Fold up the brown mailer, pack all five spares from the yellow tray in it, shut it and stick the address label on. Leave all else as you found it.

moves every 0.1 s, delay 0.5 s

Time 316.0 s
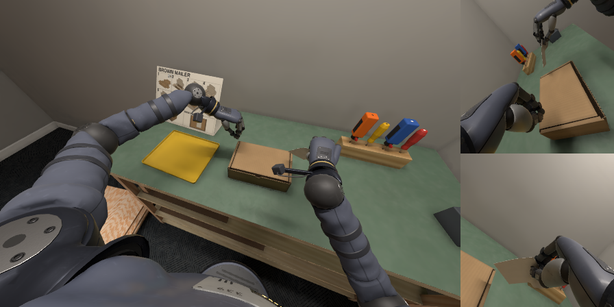C549 R566598338534575556526435571000t516542623i520553625m505551625r488548620l473550610e585625243 L505608369521598500402521504000t514454623i522447625m504449624r487449622l473447609e410573324 E519549

R470502508507502494500
R491501502
hold
hold
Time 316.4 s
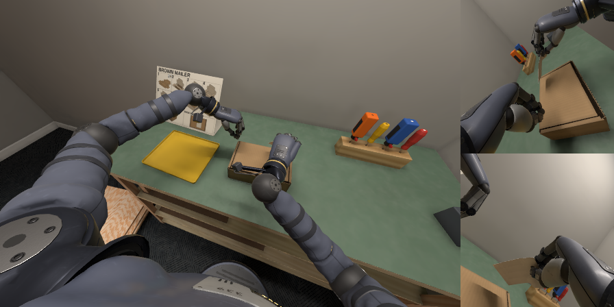C549 R544598347548559564520421557000t516542623i520553625m505551625r488548620l473550610e571625253 L505608369521598500402521504000t514454623i522447625m504449624r487449622l473447609e410573324 E519549

R501500500
hold
R499507499501500496500 L506503500
R499521495503500488500 L519507499
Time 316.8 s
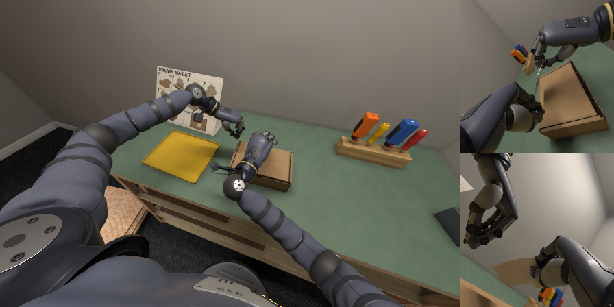C549 R531599351556547568514413548000t516542623i520553625m505551625r488548620l473550610e562624259 L505608369521598500402521504000t514454623i522447625m504449624r487449622l473447609e410573324 E519549

R500531494502499485500 L528510498
R501531496499499489500 L530511498e519502508
R500526498497500494500 L530510496
R498520497496501498500 L530508494500499500500
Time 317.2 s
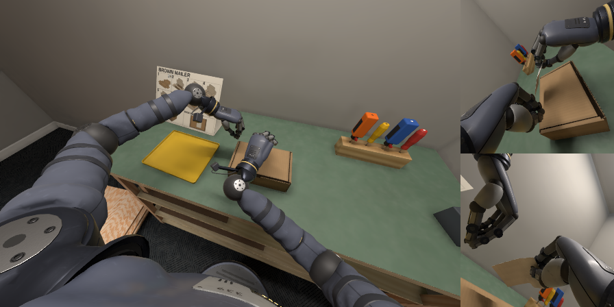C549 R531599351556547568515414548000t516542623i520553625m505551625r488548620l473550610e562624259 L505608369521598500402521504000t514454623i522447625m504449624r487449622l473447609e410573324 E519549

R497516496495501500500 L530509491
R498514495494501502500 L530511490
R499513495495501502500 L528516491
R499512495495501501500e499501497 L524521491
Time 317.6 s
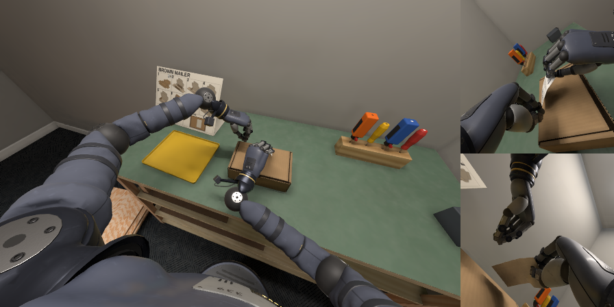C549 R531609350562536569499412547000t516542623i520553625m505551625r488548620l473550610e565625255 L515612368521598499402521504000t514454623i522447625m504449624r487449622l473447609e417574327 E519549

R498510496t499515494 L517521493
R499505498499500501500 L507517497
L501514499
L500512499
